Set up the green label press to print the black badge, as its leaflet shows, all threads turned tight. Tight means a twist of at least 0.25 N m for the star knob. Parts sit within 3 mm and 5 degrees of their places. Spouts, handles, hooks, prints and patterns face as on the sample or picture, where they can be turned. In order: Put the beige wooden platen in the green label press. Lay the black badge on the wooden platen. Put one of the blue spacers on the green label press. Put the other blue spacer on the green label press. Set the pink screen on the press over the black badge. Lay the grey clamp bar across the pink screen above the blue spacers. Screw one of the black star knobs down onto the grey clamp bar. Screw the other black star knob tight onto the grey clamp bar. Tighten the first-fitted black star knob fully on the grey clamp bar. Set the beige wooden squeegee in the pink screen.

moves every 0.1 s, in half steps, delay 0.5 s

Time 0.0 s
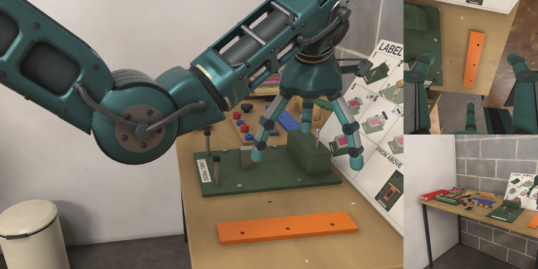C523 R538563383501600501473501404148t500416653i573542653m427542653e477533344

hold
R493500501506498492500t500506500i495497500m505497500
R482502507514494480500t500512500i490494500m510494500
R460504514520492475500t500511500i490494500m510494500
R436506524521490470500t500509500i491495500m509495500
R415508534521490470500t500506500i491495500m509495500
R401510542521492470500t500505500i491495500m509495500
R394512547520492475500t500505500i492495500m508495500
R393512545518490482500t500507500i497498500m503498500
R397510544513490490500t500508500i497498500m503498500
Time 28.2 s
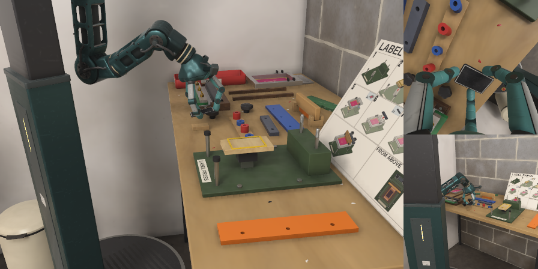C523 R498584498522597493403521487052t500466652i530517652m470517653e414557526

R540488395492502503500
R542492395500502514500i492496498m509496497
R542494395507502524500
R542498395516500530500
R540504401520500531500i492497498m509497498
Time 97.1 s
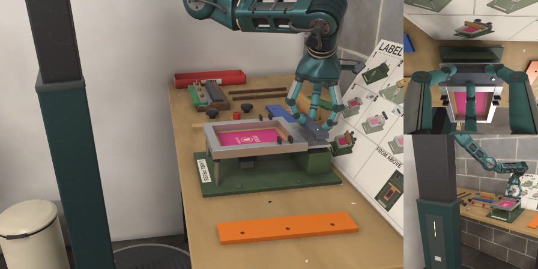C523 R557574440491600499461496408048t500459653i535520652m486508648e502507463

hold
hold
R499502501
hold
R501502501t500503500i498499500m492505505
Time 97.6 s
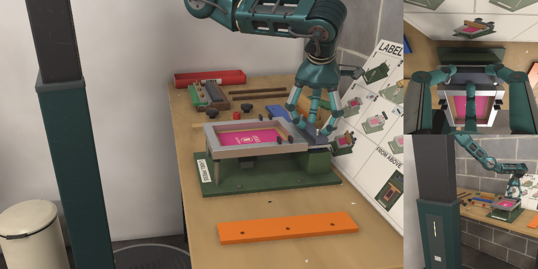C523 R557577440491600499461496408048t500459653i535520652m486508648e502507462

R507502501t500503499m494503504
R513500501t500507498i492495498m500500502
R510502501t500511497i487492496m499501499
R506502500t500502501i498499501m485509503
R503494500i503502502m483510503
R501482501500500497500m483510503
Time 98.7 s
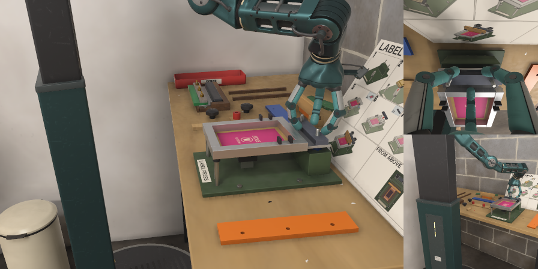C523 R559576440491600499461496408053t500466653i529517652m469518653e504505462

R473486595492502463500
R470496606494502463500
R469502607499500465500
R469506607503500469500
R472510605508500477500
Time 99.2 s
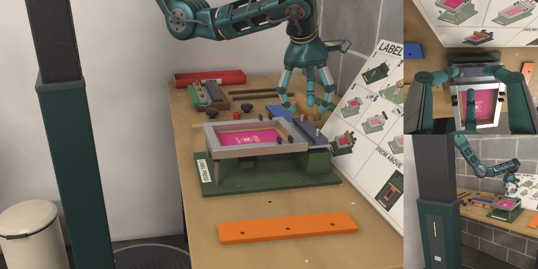C523 R556567448513599492459498409055t500464652i531518653m469518653e490519472

R473512603513500487500
R475512602514498494500
R475512602516498501500
R475512602516498504500
R473514603516500507500
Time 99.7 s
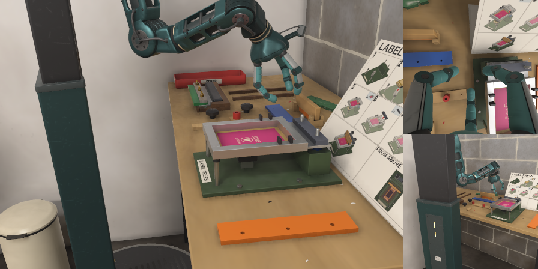C523 R549566475541590489459508409054t500464652i531518653m469518653e464533492

R473516603516500510500
R475520602514500517500
R477524599510500524500
R482532595506500528500
R484538586501500533500
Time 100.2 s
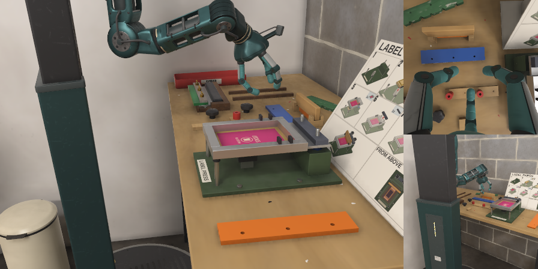C523 R542569502543590501460520411054t500464652i531518653m469518653e448534500

R487544569497502534500
R493548547492502534500
R494542525492502528500
R499530510493502518500
R499516501496502510500
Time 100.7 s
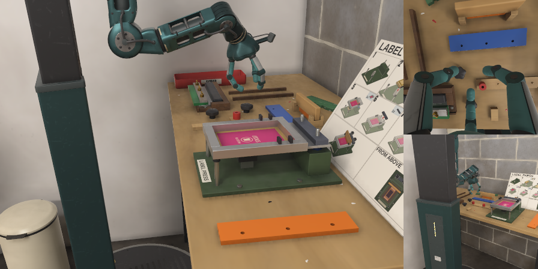C523 R534577530521597507454517413055t500464652i531518653m469518653e450534498

R500506500499500504500
hold
hold
hold
R503508497
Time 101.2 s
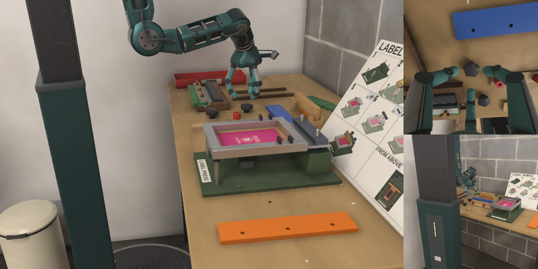C523 R532586536501600500451501413055t500464652i531518653m469518653e459533501

R504518496
R503534497
R501542499
R500538500
R501526501499500499500
hold
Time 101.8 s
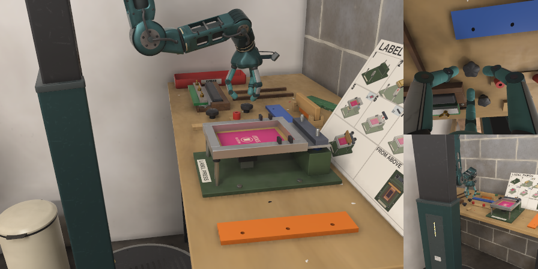C523 R532587536500600500451500413055t500464652i531518653m469518653e461533501

R500504500
hold
hold
Rt500505500i495497500m504497500
hold
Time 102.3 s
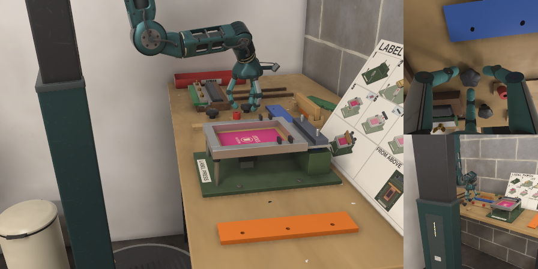C523 R533595536500600500451500413055t500464652i531518653m469518653e461533502

Rm504497500
Rt500505500i495497500m504497500
Ri495497500m504497500
Rt500504500i495497500m504497500
Rt500504500i495497500m505497500
Rt500501500i498499499m502499499
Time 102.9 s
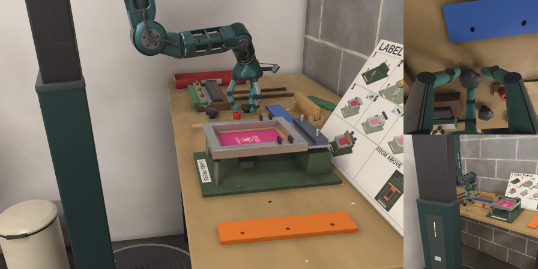C523 R533596536500600500451500413046t500469652i527515653m472516653e461533502

Rt500505498i492496497m507496497
Rt500510496i486492493m513492494
Rt500513494i483490491m517490492
hold
Rt500512495i484491492m515491493
hold
